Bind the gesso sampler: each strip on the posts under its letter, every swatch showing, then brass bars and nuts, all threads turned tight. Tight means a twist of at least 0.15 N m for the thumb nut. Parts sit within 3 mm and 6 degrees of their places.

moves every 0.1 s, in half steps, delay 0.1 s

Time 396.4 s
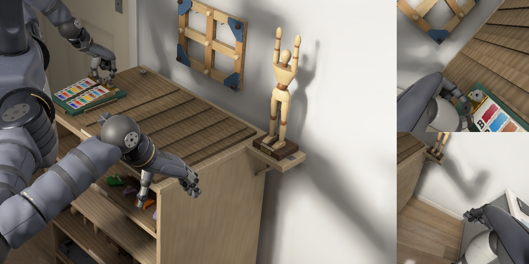C532 R489714529500600500584500554096t515488623i521606624m504606625r487607622l472604602e414693465 L431758748501600500427500431014t515474625i516435625m506455563r490458556l478458551e370643724

L498502501500388500500
L496502501500390500500
L496502499501398502500t501499499
L497502497499436502500i500499500m500500502r500501502l500501501
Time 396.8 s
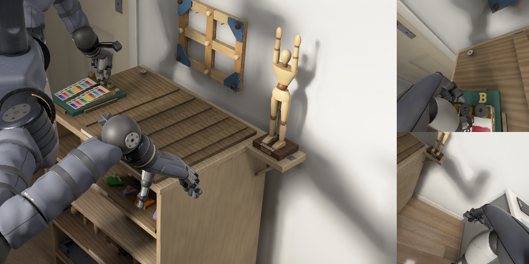C532 R489714530500600500584500554096t515488623i521606624m504606625r487607622l472604602e414693465 L431759748501600500490500401014t516474624i516434625m506455563r490458556l478458551e387642726

Lt499500500m500502504r500501504l500501503e516504504
L499498502500496500500m500503505l501502506
Li499499500m500500505r500501506l501501503
L500500500m500500504l501502503
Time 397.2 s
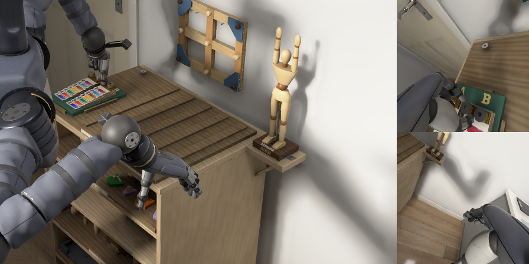C532 R489714530500600500584500554096t515488623i521606624m504606625r487607622l472604602e414693465 L430759748500600500500500400014t515474624i515433626m506457568r490459561l479460555e389642727

Lt500496500i500505500m500499506r500500505l500501504
L500500500500502500500t500495500
Lt500495500i500506500
Lt500499500i500502500
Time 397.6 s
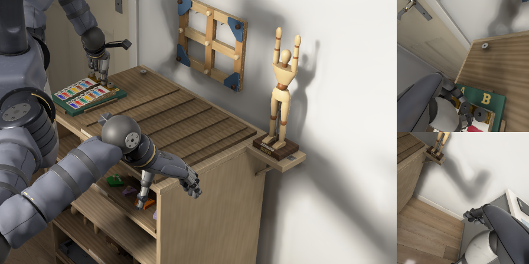C532 R489714530500600500584500554096t515488623i521606624m504606625r487607622l472604602e414693465 L430759748500600500500500400010t515471625i515437626m506456574r490459566l478461559e389642727

L500500500500502500500t500493498i501508497m500500499r500500499l501500500
Lt501485495i502515494m500500497r500500497l501500497
L500500500500510500500t502480493i504519492
L502500501500546500500i503518494m500500497r500500497
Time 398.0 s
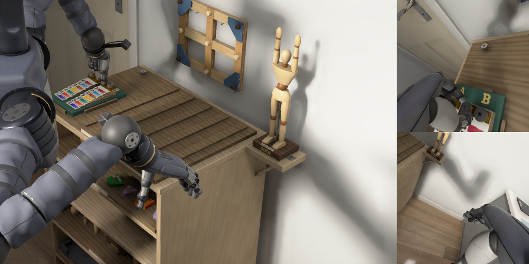C532 R489714530500600500584500554096t515488623i521606624m504606625r487607622l472604602e414693465 L430759748500600500496500400007t515470624i516439625m506456572r490459564l479461557e388642727

L503498503502586499500m500500497r500500497l501500498e454486486
L502498501501606498500m500500497l501499498
L502498501500610500500t502480493m500500497r499500497l500499498
L502498501500608500500m500500497l500500498
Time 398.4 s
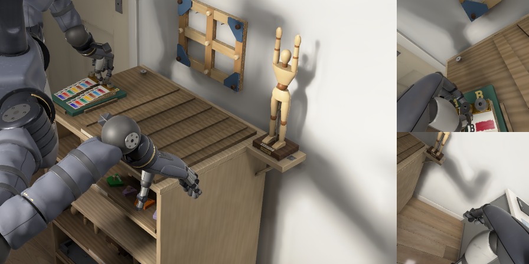C532 R489714530500600500584500554096t515488623i521606624m504606625r487607622l472604602e414693465 L431759748500600500431500428008t515470624i516440625m507456568r490459560l479460554e374642724

L500500500500606500500m500500497r500499497l500500498
L500500500500606500500
L502500499500602500500i503518493m500500497r500499498l500499498
L500500500500570500500
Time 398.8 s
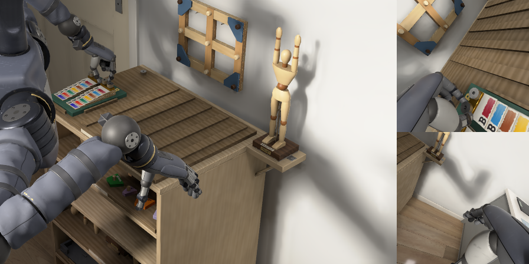C532 R489714530500600500584500554096t515488623i521606624m504606625r487607622l472604602e414693465 L431759748500600500400500498007t516470624i515439625m507456565r490459558l479460552e356656725

hold
L502498499500504500500t500482494m500499499r500499499l500499499
hold
hold
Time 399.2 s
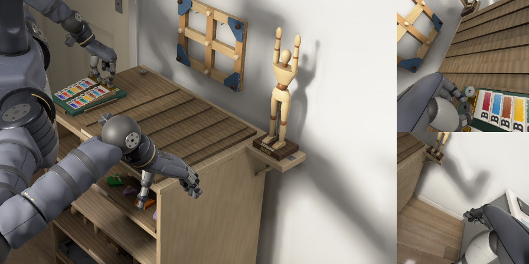C532 R489714530500600500584500554096t515488623i521606624m504606625r487607622l472604602e414693465 L431759748500600501401500511008t516469624i515439625m507455563r490458556l478459551e355659726

hold
Lt500489497i502511496
L500500500500492500500t500498500i500502500
L500500500500460500500t500501500i500499500
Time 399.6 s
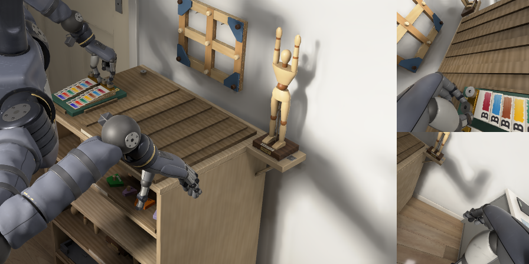C532 R489714530500600500584500554096t515488623i521606624m504606625r487607622l472604602e414693465 L431759748500600500400500508009t516470624i515439625m507455563r490458556l478458551e355658726

L498500501500426500500t500502500i500497500
L500500500500410500500t501503500i500497500
L502498499500406500500t501502500i500498500
L502500499500402500500e604444499
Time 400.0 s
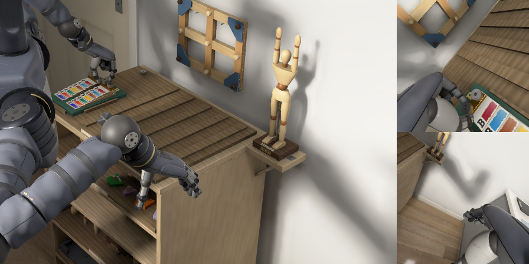C532 R489714530500600500584500554096t515488623i521606624m504606625r487607622l472604602e414693465 L431759748500600500420500441014t516474624i515435626m507455563r490458556l478458551e368644724

L499502502500396500500i500498500m500500502r500501502l500501501e607462502
L497502503500392500500t499500500m500501504r500502503
L496500501501390502500l500501501e587496506
L496500499501408502500t499499500r500500502l500500501e568506505
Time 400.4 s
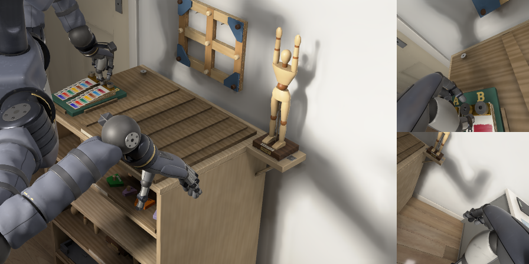C532 R489714530500600500584500554096t515488623i521606624m504606625r487607622l472604602e414693465 L431759748500600500487500401015t516474624i515433626m507456566r490460559l478460552e389640725

L498502499501450502500m500500502r500500503l501501503
Lm500499504r500500504
L498500501r500500504l501501505
Lm499499503r500500504
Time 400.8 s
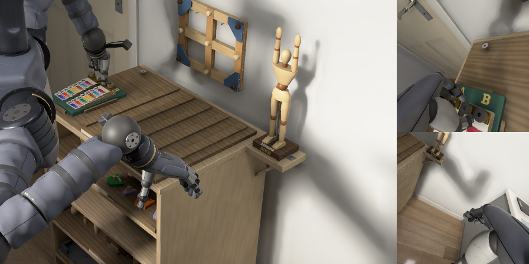C532 R489714530500600500584500554096t515488623i521606624m504606625r487607622l472604602e414693465 L430759748500600500500500400015t515474624i515433626m507455570r490460563l479461555e393640725

Lm499500502r500500502l500500503
Lt500498500i500503500m500501504r500500502l500500502
Lt500495500i500506500l500500502
Li500506500
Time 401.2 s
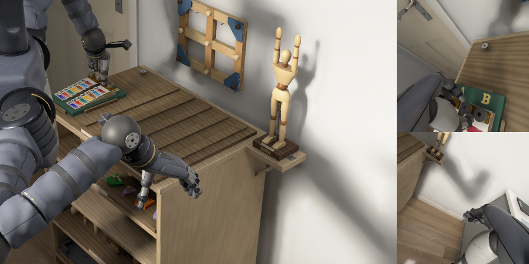C532 R489714530500600500584500554096t515488623i521606624m504606625r487607622l472604602e414693465 L430759748500600500500500400011t516472624i515435626m506456574r491460566l479461559e393640725

L498500501500502500500t499500500i500506500
Lt500494498i501506498r500500499
L500500500t501486496i502513495m500500497r500500497l500500497
L500500500500504500500t501479493i503519492l501500497
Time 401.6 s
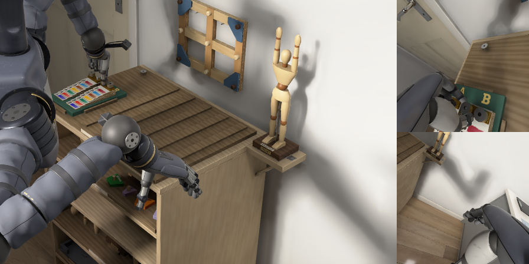C532 R489714530500600500584500554096t515488623i521606624m504606625r487607622l472604602e414693465 L430759748500600500499500400008t515470624i516439625m507456574r491460565l479461559e393640725

L501498502500538500500m500500497r500500497
L502498501499582498500m500500497r499500497l501499497e448490492
L502498501499604498500t502480493m500500497
L502498501502610499500m500500497r500500497l500500498
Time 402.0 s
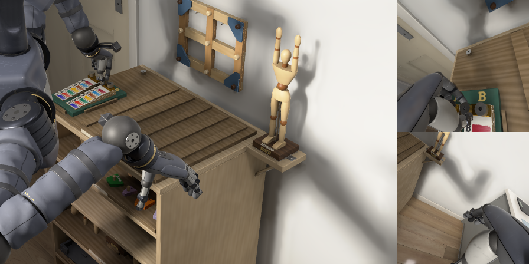C532 R489714530500600500584500554096t515488623i521606624m504606625r487607622l472604602e414693465 L431759748500600499451499413008t515470624i516440625m507456569r490460561l479460555e383640724

L502498501502606499500m500500497r500499497l500500498
L500498500500600500500
L500498500500596500500t501480494m500500497r500499497l500499498
L500498500500594500500
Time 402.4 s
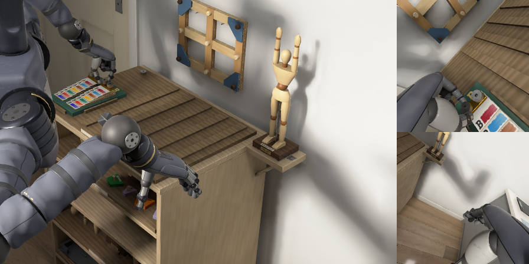C532 R489714530500600500584500554096t515488623i521606624m504606625r487607622l472604602e414693465 L431759748500600500404500472007t516470624i515439625m507456566r490459558l479460553e360650725

L500498500500584500500m500500497r500499498l500499498
L502498499499548498500
hold
L502498499500502500500
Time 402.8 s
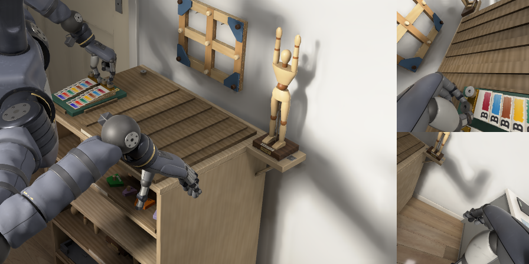C532 R489714530500600500584500554096t515488623i521606624m504606625r487607622l472604602e414693465 L431759748500600500401500511007t517469624i515439625m507456563r490458556l478459551e353660726

hold
hold
hold
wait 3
L500498500500498500500t499487496i502513496r500499500
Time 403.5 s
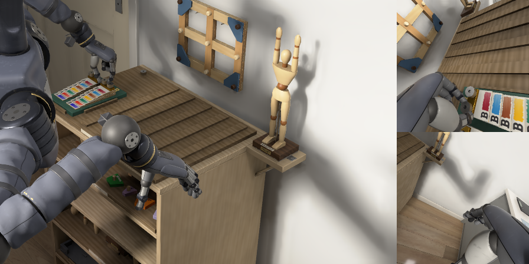C532 R489714530500600500584500554096t515488623i521606624m504606625r487607622l472604602e414693465 L431759748500600500401500511007t517469624i515439625m507456563r490458556l478459551e354660726

L500498500500492500500t500497499i501503499r500499500
L500498500500458500500t500501500i500499500r500501500
L500498500500420500500t500502500i500498500r500501500
L502496499500400500500t500503500i499497500
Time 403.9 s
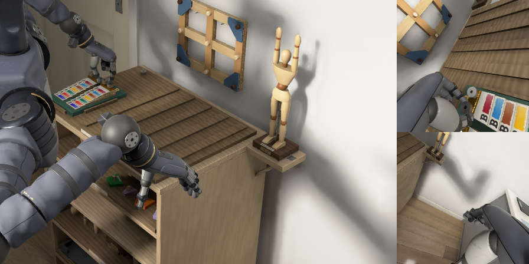C532 R488714530500600500584500554096t515488623i521606624m504606625r487607622l472604602e414693465 L431759749500600500402500480011t516472624i515436625m507456563r490458556l478459551e358652725

L502498499500396500500i500497500e597430497
L500502500500394500500i500498500
L496502501500390500500t501501500e589476505
L496502501500390500500t501500500m500500502r500500501l500501501
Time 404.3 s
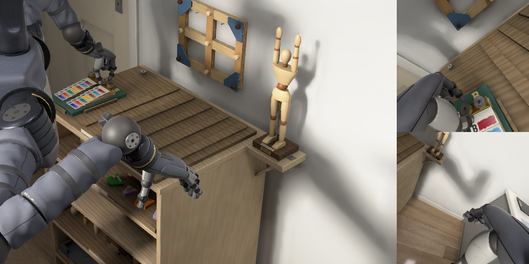C532 R489714530500600500584500554096t515488623i521606624m504606625r487607622l472604602e413693465 L431759748501600499447500415015t516474624i515434625m507456563r490458556l478459551e379641725

L496502501501392502500e569512515
L498500499501422502500t499500500i500499500m500501505r500502503l501502503
L498500499501466502500m500501505r500501505l501501505
hold
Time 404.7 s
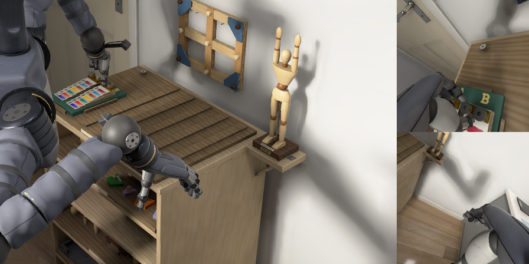C532 R489714530500600500584500554096t515488623i521606624m504606625r487607622l472604602e413693465 L431759748500600500500500400015t516474624i515433625m507457568r491460560l479461554e388643727

Lt499500500r500500503l500500502
Lm499500502r500500502l500500502
Lr500500502
Lt500495500i500505500m500499505r499500504l500500503
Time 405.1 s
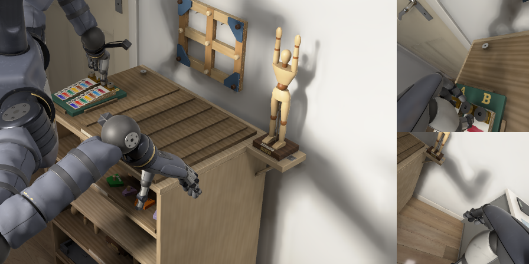C532 R489714530500600500584500554096t515488623i521606624m504606625r487607622l472604602e414693465 L430759748500600500500500400015t515474624i515433625m506457571r491460564l479461558e388643727

hold
L500500500500502500500t500495500i500505500r500500502
Lt499500500i500506500
Lt500495498i501506498m500500499r500500499
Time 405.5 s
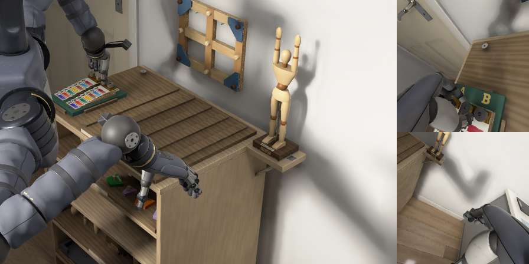C532 R489714530500600500584500554096t515488623i521606624m504606625r487607622l472604602e414693465 L430759748500600500499500400010t515471625i515437626m507456575r490460566l478461560e388643727

L500500500500502500500t501487496i502513495m500500497r500500497l501500498
L500500500500516500500t502479493i503519492
L502498501499556498500i503518493m500500497r500500497l501499497
L502498501499592498500m500500497r500500497e451484483
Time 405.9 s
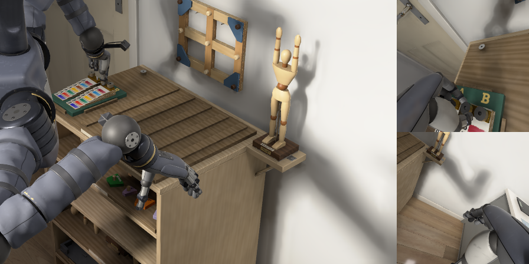C532 R489714530500600500584500554096t515488623i521606624m504606625r487607622l472604602e414693465 L431759748500600500471500404008t515470624i516439625m507456571r490460563l479460557e385642726

L502498501500608500500m500500497r500500497l501500498
L502498501500610500500m500500497r500500497l500500498
L502498499502610499500
L502498499502610499500m500500497r500499497l500500498
